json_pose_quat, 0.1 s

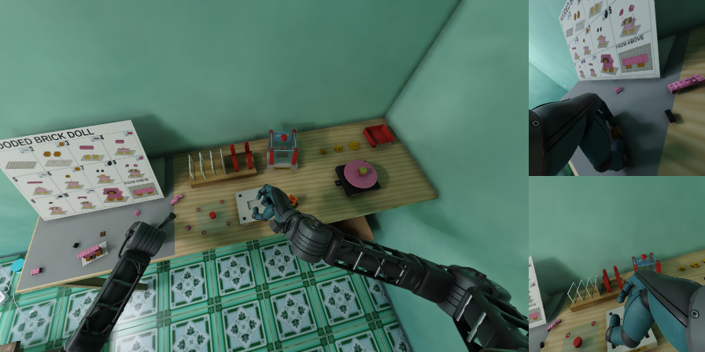R 471 -44 920, 31 67 -67, 91 -43 0, 13, tips 18 27 106, 18 67 108, 7 43 74, -10 40 66. L 499 324 756, 0 -1 -100, -61 -80 1, 14, tips 17 -26 106, 17 -68 107, 6 -43 74, -10 -40 66. Base. Head -13 60. Camera 225 -15 1515, 49 -11 -87, -23 -97 0
{"right": {"position": [0.471, -0.044, 0.920], "rotation": [0.219, -0.772, -0.489, -0.342], "gripper": 0.013, "thumb": [0.018, 0.027, 0.106], "index": [0.018, 0.067, 0.108], "middle": [0.007, 0.043, 0.074], "ring": [-0.010, 0.040, 0.066]}, "left": {"position": [0.499, 0.324, 0.756], "rotation": [0.004, 0.947, -0.320, 0.000], "gripper": 0.014, "thumb": [0.017, -0.026, 0.106], "index": [0.017, -0.068, 0.107], "middle": [0.006, -0.043, 0.074], "ring": [-0.010, -0.040, 0.066]}, "base": [0.000, 0.000, 0.000], "head": [-0.227, 1.048]}

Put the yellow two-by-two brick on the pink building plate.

{"left": {"position": [0.499, 0.323, 0.754], "rotation": [0.005, 0.947, -0.320, 0.000], "gripper": 0.011, "thumb": [0.017, -0.031, 0.106], "index": [0.017, -0.064, 0.108]}}
